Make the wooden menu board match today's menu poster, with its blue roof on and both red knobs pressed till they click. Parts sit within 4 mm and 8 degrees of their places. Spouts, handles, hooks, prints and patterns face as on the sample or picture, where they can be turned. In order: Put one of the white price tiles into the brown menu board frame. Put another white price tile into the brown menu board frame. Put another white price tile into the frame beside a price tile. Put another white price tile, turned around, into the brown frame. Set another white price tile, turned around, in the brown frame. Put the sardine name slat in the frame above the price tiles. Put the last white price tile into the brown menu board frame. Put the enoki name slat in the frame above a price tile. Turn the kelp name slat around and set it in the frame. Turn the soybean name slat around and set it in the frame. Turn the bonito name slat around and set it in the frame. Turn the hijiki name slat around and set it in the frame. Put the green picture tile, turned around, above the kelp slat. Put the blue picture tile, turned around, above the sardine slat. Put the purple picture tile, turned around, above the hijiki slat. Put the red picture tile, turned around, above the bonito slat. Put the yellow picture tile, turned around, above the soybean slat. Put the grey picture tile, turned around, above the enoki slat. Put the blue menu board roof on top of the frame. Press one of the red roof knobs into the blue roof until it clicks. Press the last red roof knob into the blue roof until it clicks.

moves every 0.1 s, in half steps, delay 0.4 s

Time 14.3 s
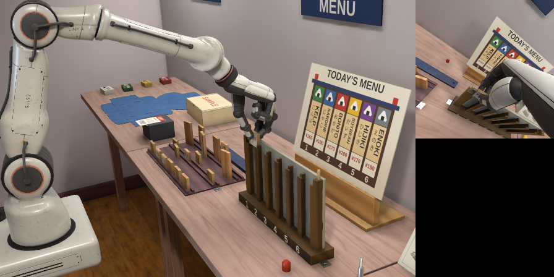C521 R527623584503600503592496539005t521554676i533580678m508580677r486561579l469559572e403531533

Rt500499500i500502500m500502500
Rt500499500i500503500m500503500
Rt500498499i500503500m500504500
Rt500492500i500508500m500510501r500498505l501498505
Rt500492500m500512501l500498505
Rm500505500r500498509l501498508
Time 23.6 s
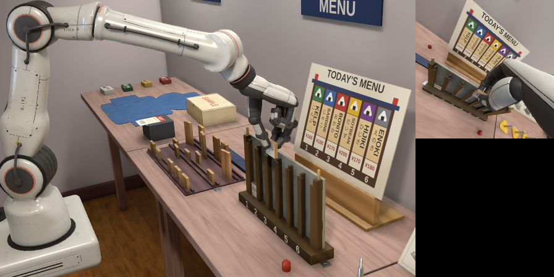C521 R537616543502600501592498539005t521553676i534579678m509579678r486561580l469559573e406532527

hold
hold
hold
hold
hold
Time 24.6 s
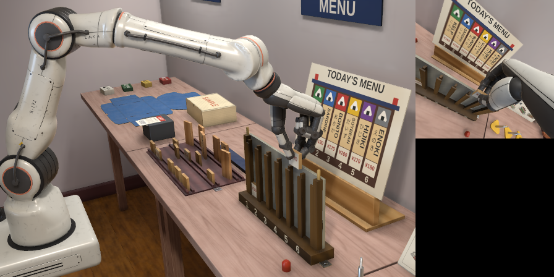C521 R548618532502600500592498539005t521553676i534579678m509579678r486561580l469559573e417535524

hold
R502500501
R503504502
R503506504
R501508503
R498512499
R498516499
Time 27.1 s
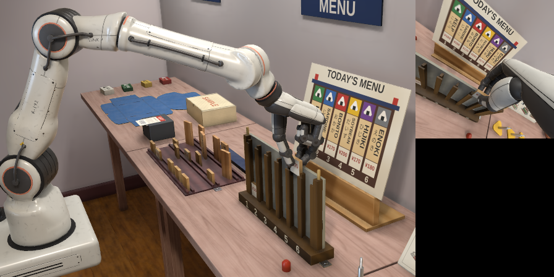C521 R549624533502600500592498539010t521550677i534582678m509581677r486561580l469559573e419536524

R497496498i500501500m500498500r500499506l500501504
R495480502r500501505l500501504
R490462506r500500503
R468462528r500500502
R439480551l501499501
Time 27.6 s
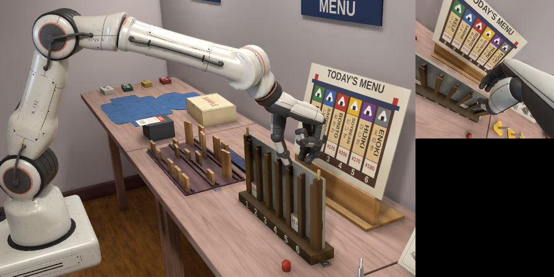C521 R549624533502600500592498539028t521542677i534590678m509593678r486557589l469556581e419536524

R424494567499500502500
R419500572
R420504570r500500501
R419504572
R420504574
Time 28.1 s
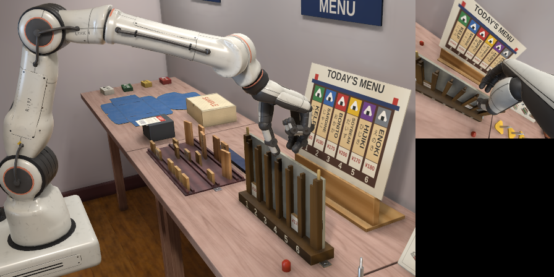C521 R538618543502600500592498538028t521542677i534591678m509591678r486557593l470556584e407532527

R424506574
R425510573
R427510574
R428510576
R428512579501498503500
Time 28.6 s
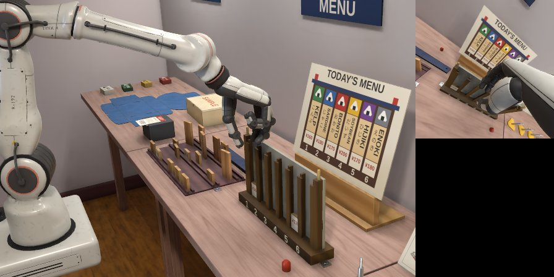C521 R517619563502600500592498538028t521542677i534591678m509591678r486557594l470556584e388529528

R431516578
R431516578
R434518578
R436520579
R438522582
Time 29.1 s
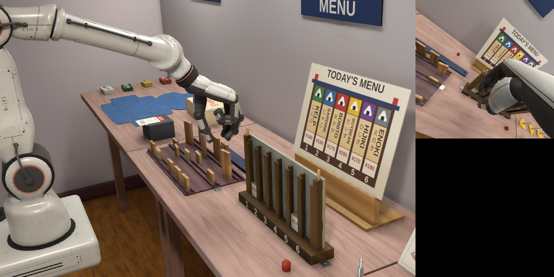C521 R500622582502600499592498539028t521542677i534591678m509591678r486557594l470556584e379529526

R440522583
R440524583
R442526584
R443528585
R446528584
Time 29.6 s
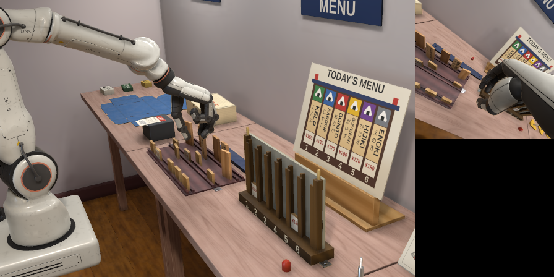C521 R482627604502600499592498539028t521542677i534591678m509591678r486557594l470556584e378529523

R449530584
R450532585
R450532585501498503500
R452532586
R455534585
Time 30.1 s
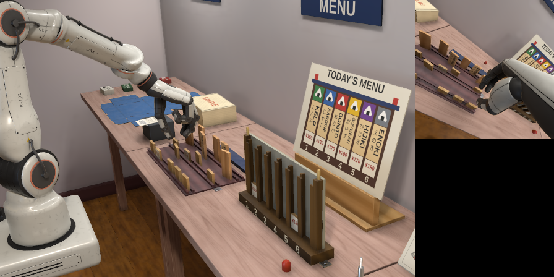C521 R467635628502600500592498539028t521542677i534591678m509591678r486557594l470556584e384529530

R457536586
R458536587
R460538588
R463536582
R464534581
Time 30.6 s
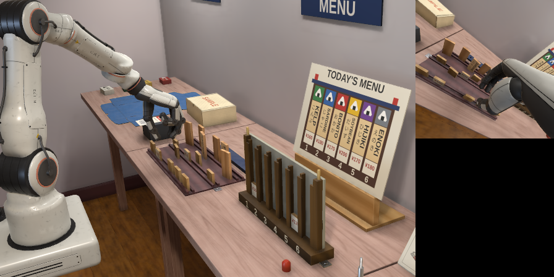C521 R452646654501600499592500539028t521542677i534591678m509591678r486557594l470556584e392532551

R472528567
R478522547
R489510524
R496500507
hold
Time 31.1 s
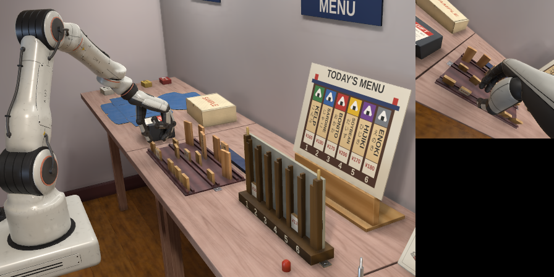C521 R443655675501600499592500540028t521542677i534591678m509591678r486557594l470556584e393539568

hold
hold
hold
hold
R502498497
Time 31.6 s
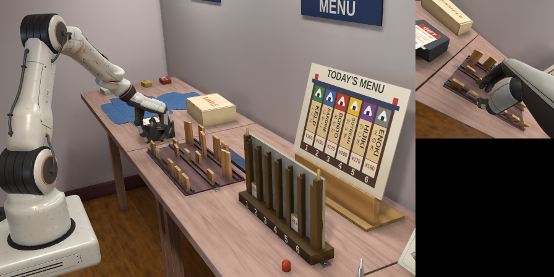C521 R441657680501600500592499540028t521542677i534591678m509591678r486557594l470556584e393542574

hold
R500498496
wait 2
R504514509502498501500t500501500m500499500
R508532518t501505499i500498499m500497499r500500499l500500499
R511544518t500502500i500498500m500498500r499500500l500500501
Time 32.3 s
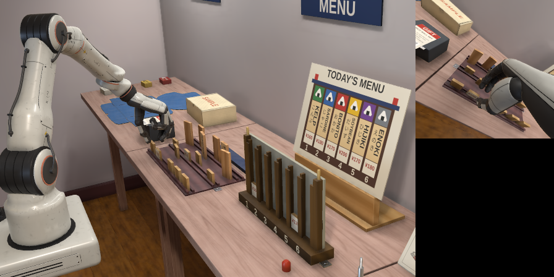C521 R441657680501600500592499540028t521542677i534591678m509591678r486557594l470556584e393542573

R507542513t500503499m500498499r500500499l501500500
R503538504t501508498i499496499m500496499r500501496l500500497
R500532500t500502500i500496500m500497500r500500501l500499500
R499520497t500500501i500496500m500497501r500500502l500500501
R499508497t499499502m500497501
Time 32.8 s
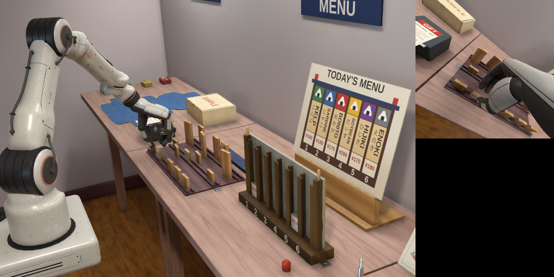C521 R443665684500600500591500541023t521545676i534589678m509589678r486557594l470556585e394545578

Rt500502500i500496500m500496500
Rt500504500i500496500m500495500
Rt500505500i500496500m500495500
Ri500496500m500495500
R501496498t500501500i500501500m500499500
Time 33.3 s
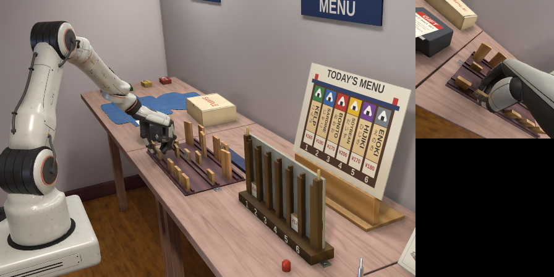C521 R443671684500600501591500541014t522548677i534584678m508584678r486557594l470556584e395548582

R501476498t500506498i499498499m500498498r500500498l500500499
R504454493t501512496i499496498m500495497r500500496l501500496
R518440471t501515495i499493498m500493497r500500496
R537442445m500493497r500500496l501501496
R552446428500500500500i498492498r500500496l501501496
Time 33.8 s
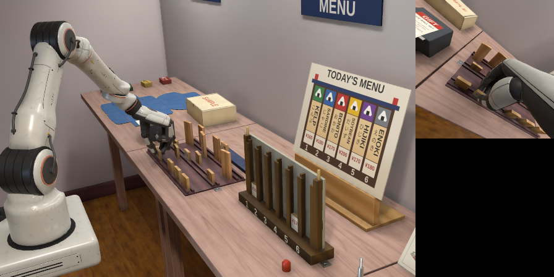C521 R443671684500600501591500541008t522551677i534581678m509579679r486557594l470556584e395548582

R557450419r500500496
R557456418m499493497r500501496l500501497
R557456419i499493497r499501496l500501497
R557456419
R557456419r499501497l500501497
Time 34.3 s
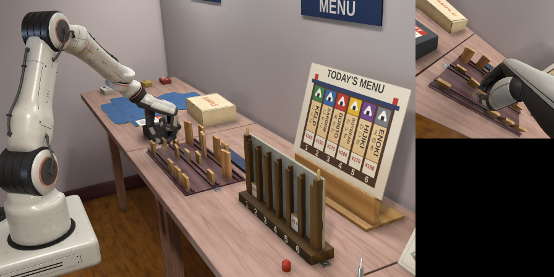C521 R453655670500600501591499541005t522553676i533580678m509579678r486557586l470557577e396539566

R557456418
R559456419499500497500r500502498l500501498
R558458420
R557458419r500502499
R557456419
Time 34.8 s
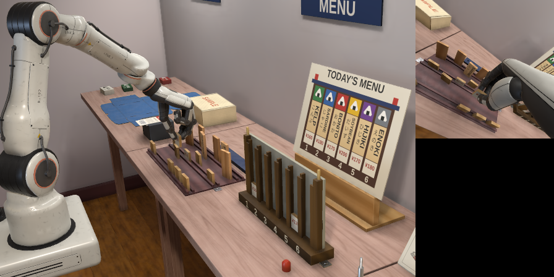C521 R468644650500600501591499541005t522553676i533580678m509579678r486558582l469559573e396533552

R557454418
R558456420
R559456419
R559458419
R557460418
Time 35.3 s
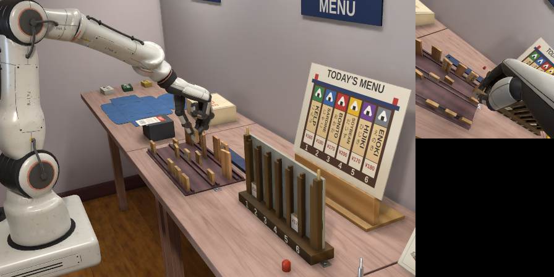C521 R484633628501600501591498541005t522553676i533580678m509579678r486560580l469559572e392530538

R560464417
R563468416
R564474414
R564478414499500497500
R561484415
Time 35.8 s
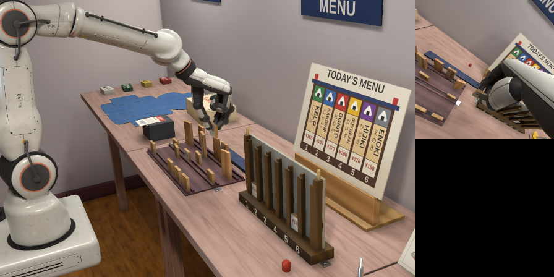C521 R500622607501600501591499541005t522553676i533580678m509579678r486560580l469559572e389529532

R563490416
R564498421
R563504432
R554508452
R542508473
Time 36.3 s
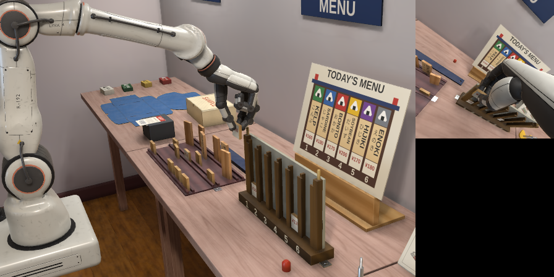C521 R519616581502600501591498541005t522553676i533580678m509579678r486560580l469559572e394529531

R522506489
R505500496
hold
hold
hold
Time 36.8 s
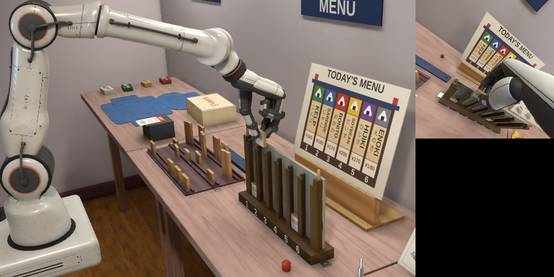C521 R532618570501600501591499541005t522553676i533580678m509579678r486560580l469559572e403531531

hold
hold
R497500501
hold
R497498501
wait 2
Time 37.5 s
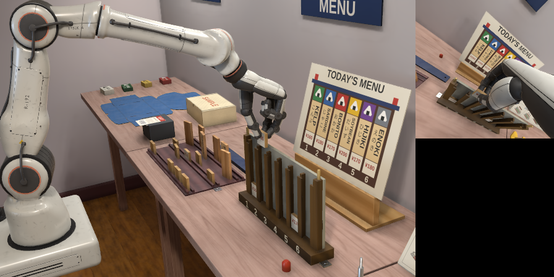C521 R532618570502600501591498541005t522553676i533580678m509579678r486560580l469559572e404531531

R503500499
R504504500503498499500
R503508499
R500510500
R500512500
R498514499
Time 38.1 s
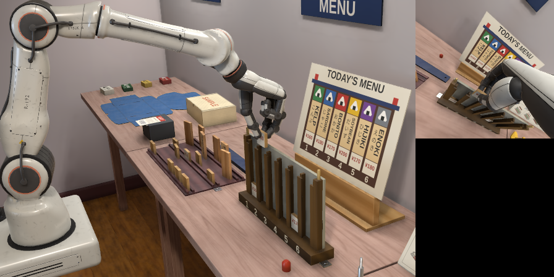C521 R532618570502600501591498541005t522553676i533580678m509579678r486560580l469559572e404531531

R498514499
R498510499
R498504499
hold
hold
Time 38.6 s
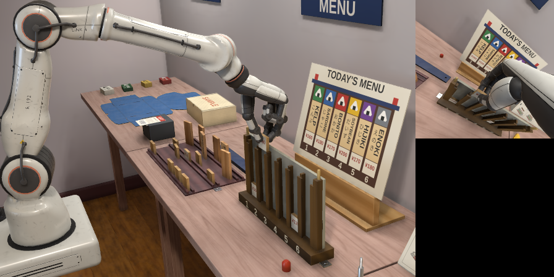C521 R533622571502600502591498542005t522553676i533580678m509579678r486560580l469559572e406532532

R498500499t500507498i499497499m500496499
Rt500499500i500499500m500499500
Ri500501500m500501500
Rt500499500i500502500m500502500
Rt500499500i500503500m500503500
R498500499t500498500i500503500m500504501
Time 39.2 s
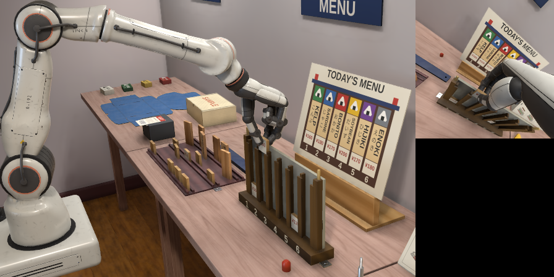C521 R533623571502600502591497542006t522552676i533580678m509579678r486560580l469559572e406532532

Rt500492500i500508500m500512500r500499502l501498504
Rm500514500r500497509l500498505
Ri500505500l501498508
Rm500501500r500499504l501499506
Rr500500503l500500504
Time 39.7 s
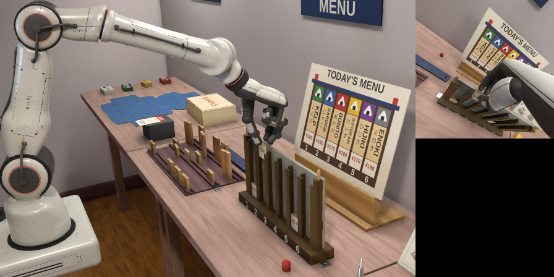C521 R533624571502600502591497542012t522549677i533584678m509581677r486560580l469559572e406532532

Rm500497500r500500503l500500502
R498496499500502500500r500500503l500500502
R498490499500508500500r500500503
R497482501500518500500l501499502
R495474502499528502500
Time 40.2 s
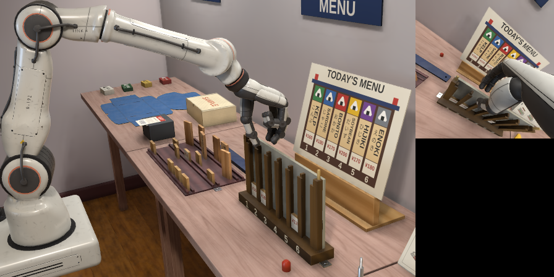C521 R533624571502600502591497542028t522542677i533590678m509592677r486557590l469557582e406532532

R490472506499534502500r500500501
R483474514497536501500
R476480519496536503500
R468488525498538503500
R461494529499538502500
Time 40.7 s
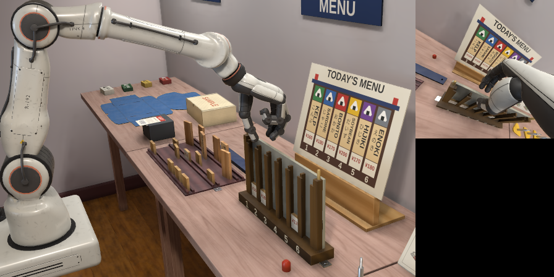C521 R532620571501600502596498526027t522542677i533590678m509591677r486557593l470555584e404531532

R460496530497538501500
R460496530498538503500
R460496530498538503500
R460498530498538503500
R462500531498538503500
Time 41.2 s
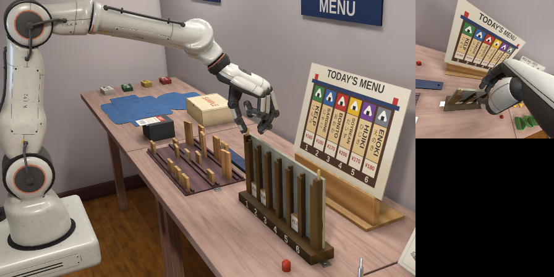C521 R525616577501600501600499491027t522542677i533590678m509591677r486557594l470555585e398530534

R465502531500536504500
R466504529500536504500
R467506527500538504500
R468506528500538504500
R470508529500538504500
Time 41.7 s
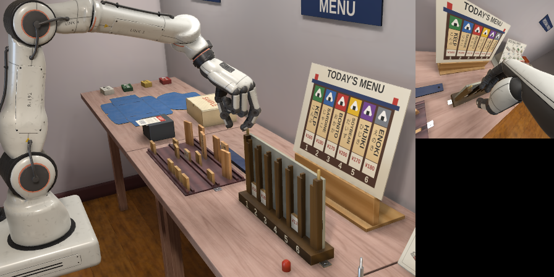C521 R515615586500600501590501456027t522542677i533590678m509591677r486557594l470555585e398530537

R473512528500538504500
R473512528501538503500
R474514527501536503500
R475514525501538503500
R476516526502538505500
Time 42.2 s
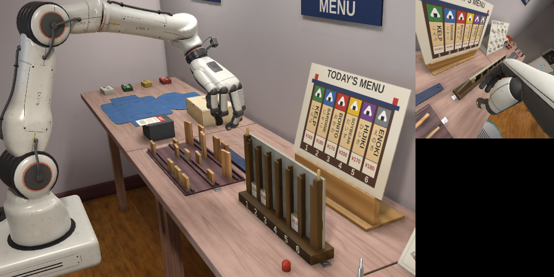C521 R506617595499600503566503425027t522542677i533590678m509591677r486557594l470555585e405534547

R479518525503538504500
R482520524501538503500
R482520524501538503500
R482522524503536504500
R483522522503536502500
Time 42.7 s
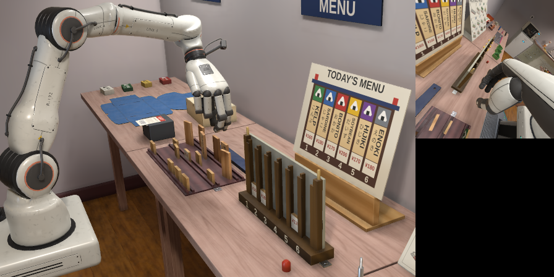C521 R501621602499600504538504408027t522542677i533590678m509591677r486557594l470555585e410537554

R486524522502538501500
R487524523502538501500
R487526523503538502500
R488526521503536502500
R491528520502536501500
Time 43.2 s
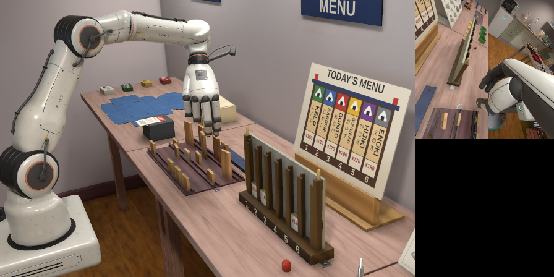C521 R496627609500600506504506400027t522542677i533590678m509591677r486557594l470555585e418544563

R493528521503538499500
R493530521503538499500
R494530519503538499500
R496532519504536500500
R498532520504536500500
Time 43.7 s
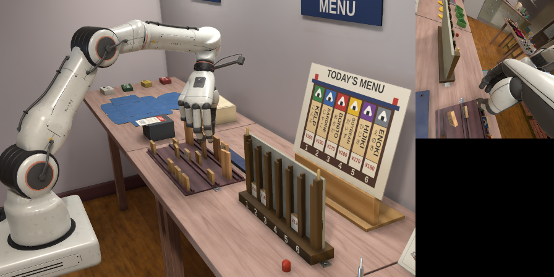C521 R494635616503600506468507406027t522542677i533590678m509591677r486557594l470555585e425553571

R497534521503536499500
R497534521503538499500
R498534520503536499500
R499534518504536497500
R498534520504536497500
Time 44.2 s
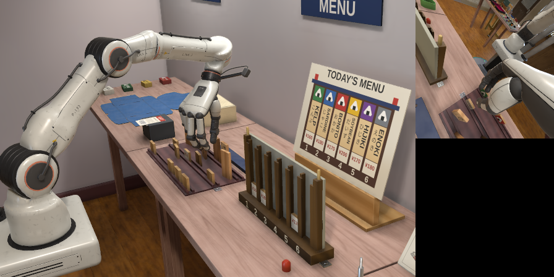C521 R493645623506600506434509426027t522542677i533590678m509591677r486557594l470555585e433563576

R496530519504534497500
R497524514503528499500
R500514509504518500500
R501506503504508500500
R500500500503502499500
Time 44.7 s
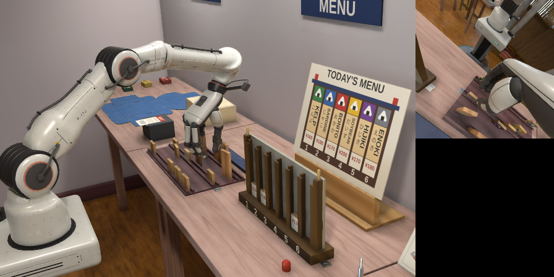C521 R492655629510599504413510453027t522542677i533590678m509591677r486557594l470555585e438569577

hold
hold
hold
hold
R500498496
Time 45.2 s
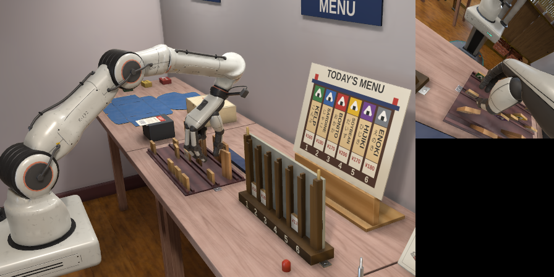C521 R492658630510599504409511461027t522542677i533590678m509591677r486557594l470555585e439570577

R499498493
hold
R499498497
hold
Rt500501500
R498508492t500502500
R496526482t500506499i500498500m500498500r500500498l500500499
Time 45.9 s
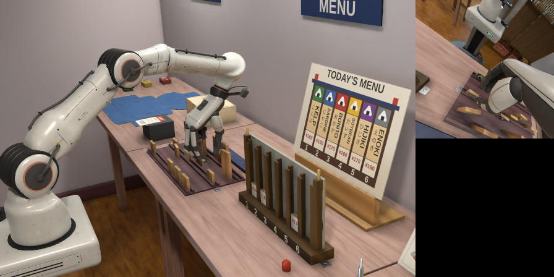C521 R492658630510599505409511461027t522542677i533590678m509591677r486557594l470555585e438569577

R497538477501498498500t500502500r499500500l501500500
R496542482t500503499m500499500l500500499
R497540489t500508498i500496499m500497499r500501497l500501497
R498536495t500498500i501500500m500501500r500500501l500500501
R499524497500500500500t499500501i500496500m500497500r500500501
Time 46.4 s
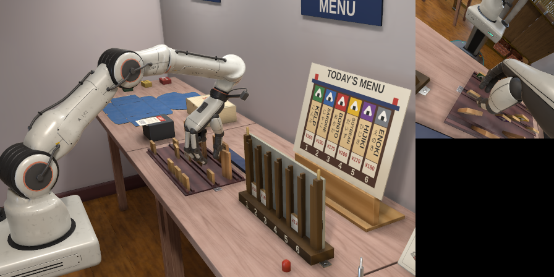C521 R492660628510599504409511461024t522545676i533590678m509590677r486557593l470555584e438569576

R499512497m500497501
R499504497t500503501i500496501
Rt500504500i500496500m500496500
Rt500505500i500495500m500495500
Rt500505500i500494500m500495500
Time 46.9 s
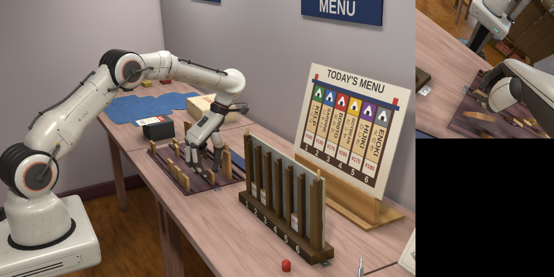C521 R492671626511599505409512460019t521547676i534587678m509588677r486557594l470555585e439570577

Rt500499500i500499500m500495500
R499484497t500504498i499498499m500499499l500500499
R499464497500498500500t501511496i499496498m500498498r500500497l501501497
R497438494500488500500t501517495i499493497m500496497r500500496l501501496
R496422486499478502500m500494497r500500496l501501496
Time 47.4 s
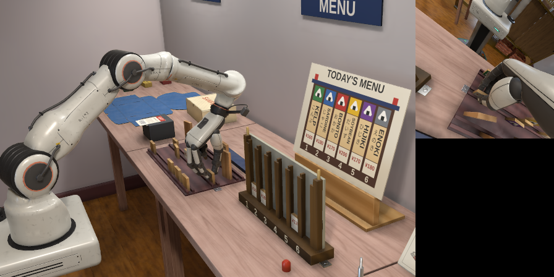C521 R492672626511599505409512460008t521552677i534580679m509581678r486557594l470555585e439570577

R495418481499470502500t502513496i498492497m499493497r500500496l501501496
R496426479499466502500r500501496l501501497
R494436478497464501500r500501496l500501497
R494438478497464501500m500493497r500501496l500501497
R493436476497462501500
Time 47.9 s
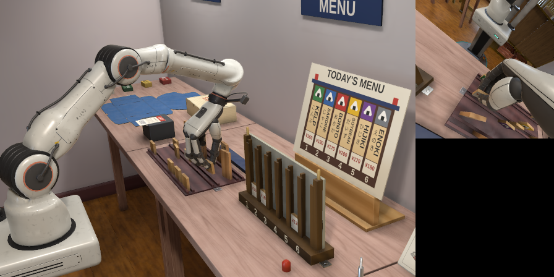C521 R492660625510599506413511452005t521554676i534580678m509581678r486557590l470556581e437566575

R494438474497462501500r500501496l500501497
R497442473496464500500
R500448470495464502500r500501497l500501497
R504450468496462503500
R505454466497464501500r499502499
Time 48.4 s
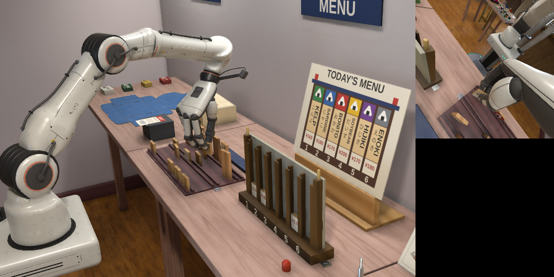C521 R490642620507599509434511426005t521554676i534580678m509581678r486558584l469558576e430557572

R508458465496464500500
R511462465496464500500
R514466462497462501500
R517468457498462499500
R518472455498464499500
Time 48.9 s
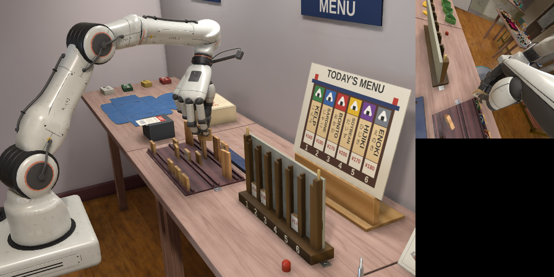C521 R491627612503600509463509407005t521554676i534580678m509581678r486560580l469560572e423549567

R521476454498464499500
R525482452497464498500
R526486450497464498500
R527488448498464499500
R530492446498464499500
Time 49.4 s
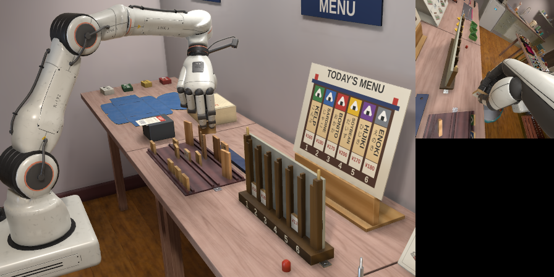C521 R495619602500600508497508400005t521554676i534580678m509581678r485561580l469560572e416541559

R534496443499464497500
R536498444499464497500
R536498444497464496500
R536498444497464496500
R535500442499464497500
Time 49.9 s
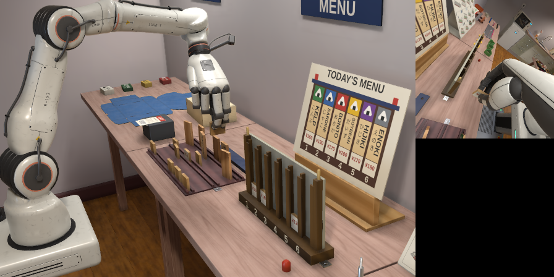C521 R502615589497600505532506405005t521554676i534580678m509581678r485561580l469560572e410536550

R535500442499464497500
R537498443500466496500
R536498444500464496500
R536500444500464496500
R537500443500464496500
